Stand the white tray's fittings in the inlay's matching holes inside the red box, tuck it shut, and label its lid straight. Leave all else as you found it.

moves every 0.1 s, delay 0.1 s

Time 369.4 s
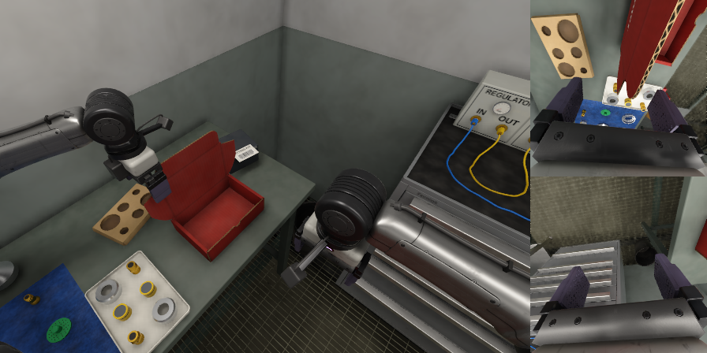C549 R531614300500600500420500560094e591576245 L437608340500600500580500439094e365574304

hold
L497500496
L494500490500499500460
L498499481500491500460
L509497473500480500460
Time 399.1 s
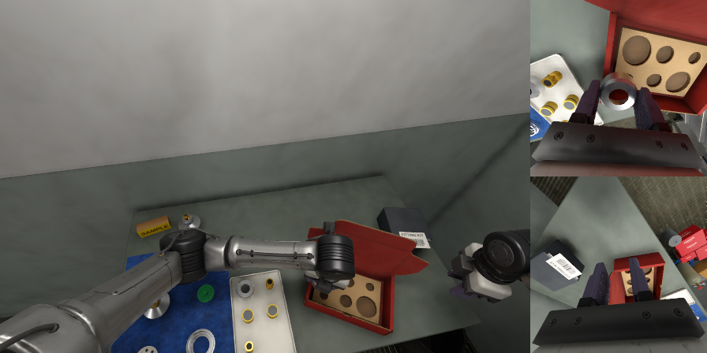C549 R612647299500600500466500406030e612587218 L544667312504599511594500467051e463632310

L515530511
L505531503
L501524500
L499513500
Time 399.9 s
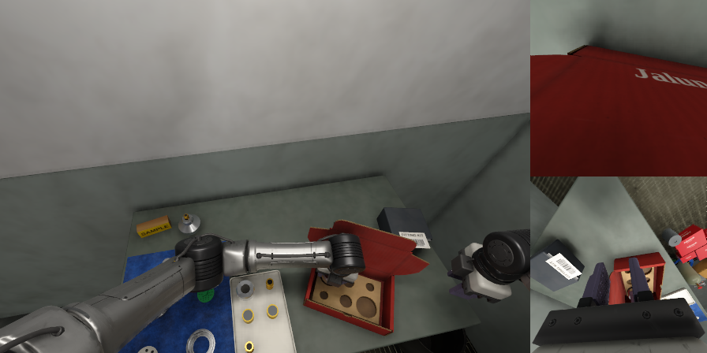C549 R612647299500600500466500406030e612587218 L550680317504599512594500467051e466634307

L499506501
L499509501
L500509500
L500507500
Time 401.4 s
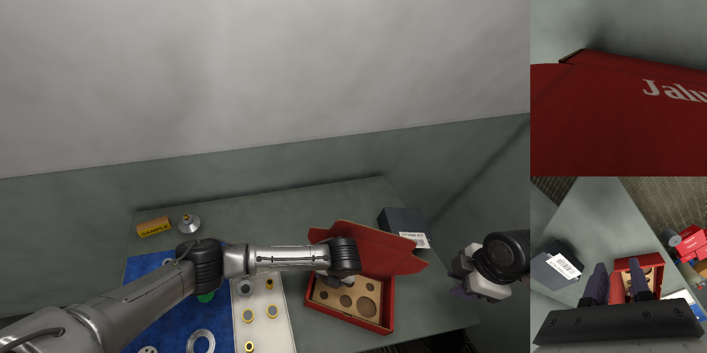C549 R612647299500600500466500406030e612587218 L549683317504599512594500467057e466635306

L492469497501500500500e491493512
L481464493502500500500
L465473488503500499500
L453487485504500499500
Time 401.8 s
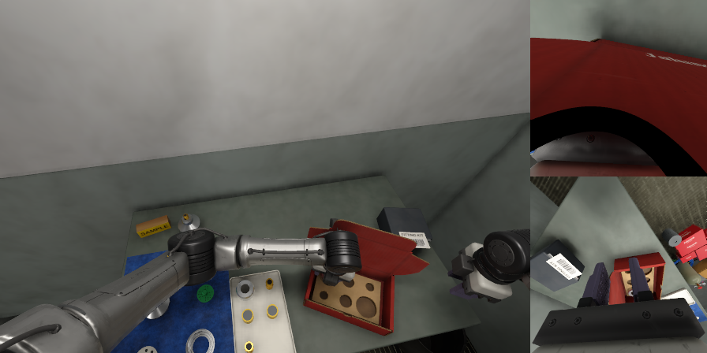C549 R612647299500600500466500406030e612587218 L542670314505599515594500466041e458634311

L445498486504500499500
L444504491504500498500
L445509497504500498500
L448512501504500499500e445495501
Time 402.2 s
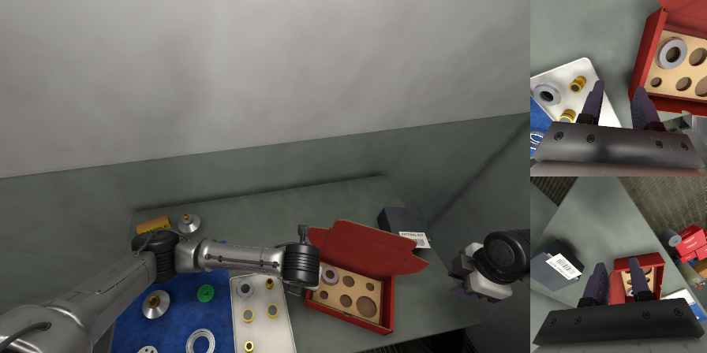C549 R612647299500600500466500406030e612587218 L519671310508597521594499466041e434636311

L460511503503500500500
L475508503502500500500
L489505501
hold
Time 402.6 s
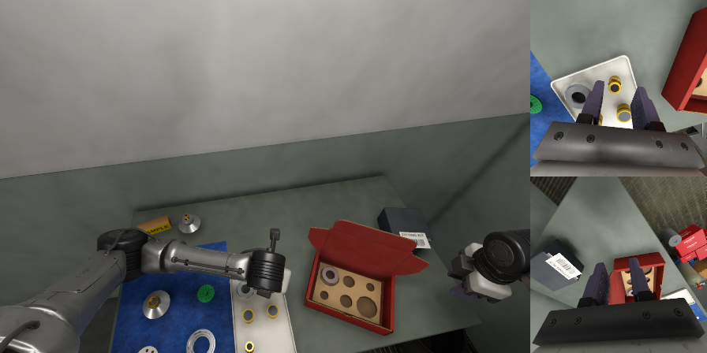C549 R612647299500600500466500406030e612587218 L506674311509597524594500466041e422634311

L499500501
hold
L500501500500500500492
L500505500
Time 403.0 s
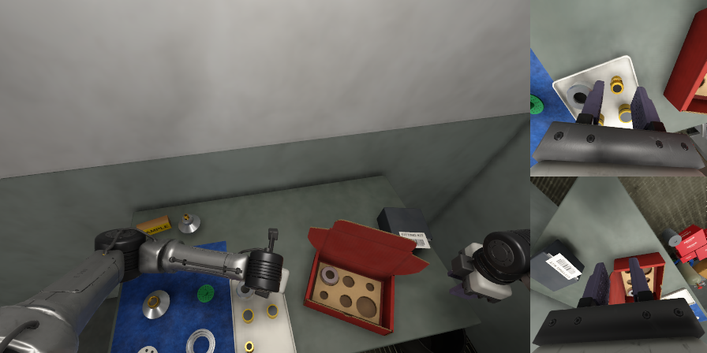C549 R612647299500600500466500406030e612587218 L506674311509597524594500466041e421634311

L499511500
L498516500
L499517499
L500513500
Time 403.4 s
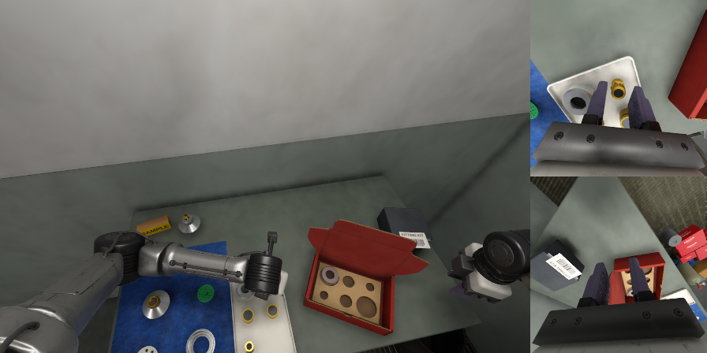C549 R612647299500600500466500406030e612587218 L506680311508597524594500466033e421636310

L500507500500500500477
L500503500
L500502500
hold
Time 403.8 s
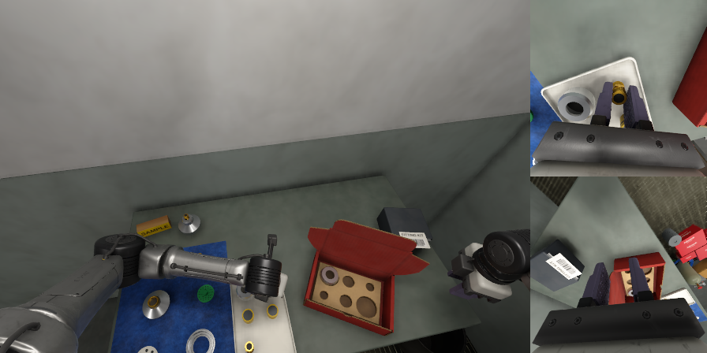C549 R612647299500600500466500406030e612587218 L506682311508597524594500466019e421636309

hold
L500494500
L502486500
L512475500
L525468500
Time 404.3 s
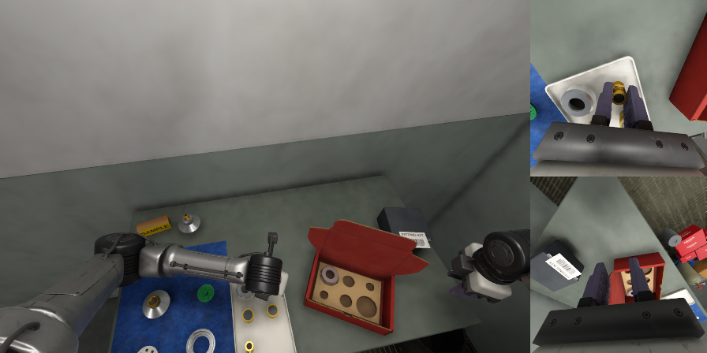C549 R612647299500600500466500406030e612587218 L507677311508597524594500466019e423636310

L537468500
L543473500e546497507
L547481499e550497504
L549488499e551497499
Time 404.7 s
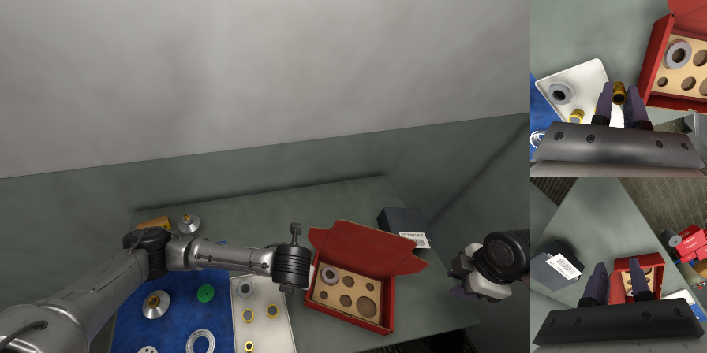C549 R612647299500600500466500406030e612587218 L525665311508597524594500466019e442635313

L551495499e550497495
L552499499501500499500e549496493
L552500499e548494491
L551500499
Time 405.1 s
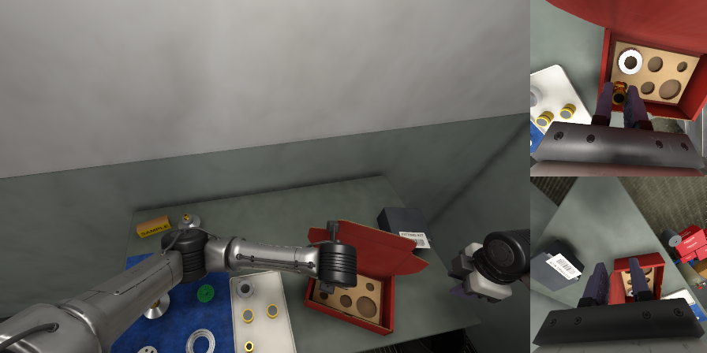C549 R612647299500600500466500406030e612587218 L547664311508597525594500466019e463633310

L551500499
L551501499
L550504499
L545509499
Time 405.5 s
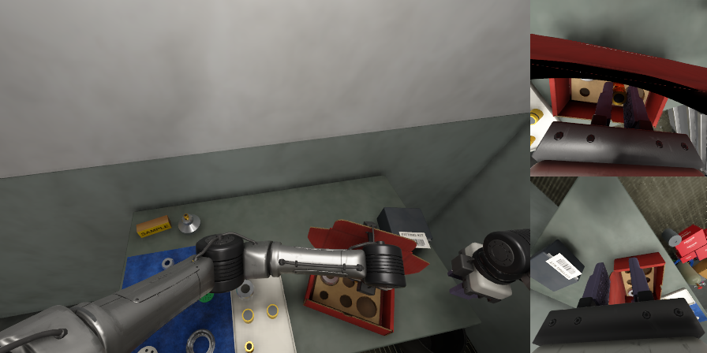C549 R612647299500600500466500406030e612587218 L569665310508597524594500466019e484627303

L530519499
L514527500
L503527501
L500521500
